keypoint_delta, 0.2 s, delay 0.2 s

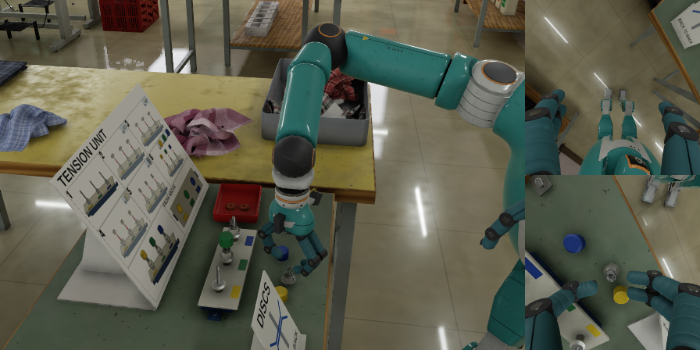R 54 689 803, 0 100 0, 78 0 -62, 35, tips 0 -27 129, 12 26 130, -12 26 130. L 349 450 517, 0 100 0, -63 0 77, 126, tips 0 75 145, 12 -74 147, -12 -74 147. Camera 734, 0 52 85, 100 0 0

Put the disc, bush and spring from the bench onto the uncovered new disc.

R499521501t500499500i500500500m500501500 L500500500
